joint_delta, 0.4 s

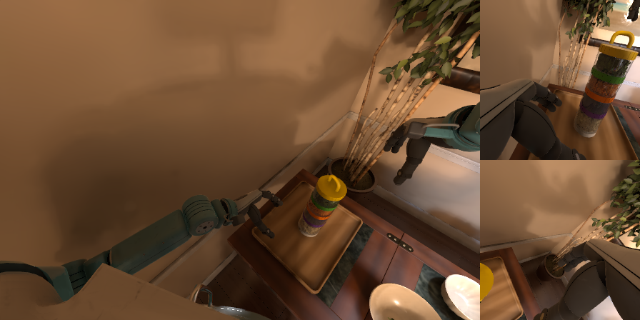R joints 101 52 -92 119 63 -78 71, 478 -205 316, 0 0 -100, 100 -3 0, 84, tips 15 -3 124, 22 96 125, 4 96 125. L joints 3 26 -36 119 26 -42 61, 376 14 116, 0 -79 -62, -100 0 0, 85, tips 15 3 124, 21 -97 126, 4 -96 126. Torso joints 475. Base. Camera 100 25 622, 65 22 -72, 31 -95 0

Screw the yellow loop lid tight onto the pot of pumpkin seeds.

R498510502496503511478501t500500500i500500500m500500500 L491510503512504501502499t500500500i500500500m500500500 B500500500
